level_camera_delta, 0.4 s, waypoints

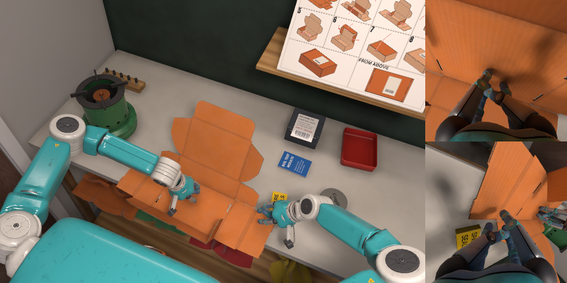R 180 1039 489, -49 83 26, -55 -52 65, 0, tips 0 22 111, 18 0 131, 0 25 130, -18 0 131. L -61 1062 579, 29 94 17, -81 33 -48, 0, tips 0 -21 113, 17 0 131, 0 -23 129, -18 0 131. Base. Camera 1945, 1 80 60, 100 -1 0

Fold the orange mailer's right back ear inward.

R529505590505485494500t500501499i500500500m500497500r500500500 L499512499499500501500t500500499i501500501m500504500r500500500 B500500500
